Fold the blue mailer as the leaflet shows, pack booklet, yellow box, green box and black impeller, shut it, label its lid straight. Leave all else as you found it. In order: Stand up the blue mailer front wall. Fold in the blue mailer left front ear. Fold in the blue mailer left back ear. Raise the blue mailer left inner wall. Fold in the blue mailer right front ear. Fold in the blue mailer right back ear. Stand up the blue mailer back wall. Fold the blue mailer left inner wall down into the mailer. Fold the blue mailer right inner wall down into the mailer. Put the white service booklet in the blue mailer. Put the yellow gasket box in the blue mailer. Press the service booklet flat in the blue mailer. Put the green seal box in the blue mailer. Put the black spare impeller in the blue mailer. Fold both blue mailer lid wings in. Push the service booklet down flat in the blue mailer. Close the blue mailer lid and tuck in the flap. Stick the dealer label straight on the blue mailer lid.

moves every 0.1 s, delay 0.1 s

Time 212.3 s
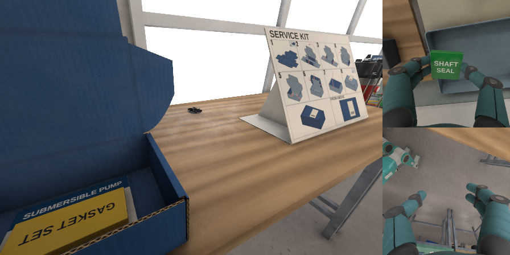C526 R605495283500600500570500571078t500452645i512546647m488547647e630431216 L336502299500600500403500477053t500535645i512465646m488464646e362442225 E499526

B499507580
R500500500 B499507581
B499507581
B499507581
L500500500 B499507577
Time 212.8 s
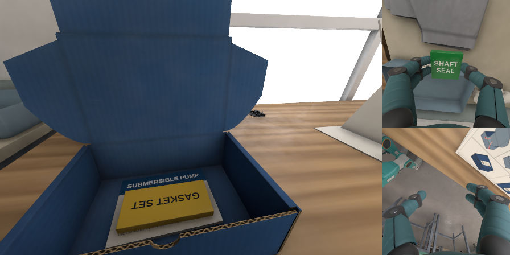C526 R605495283500600500571500571078t500452645i512546647m488547647e630431216 L336502299500600500403500477053t500535645i512465646m488464646e362442225 E499526

B499506574
B499506571
B500506566
B500505559
B499505552
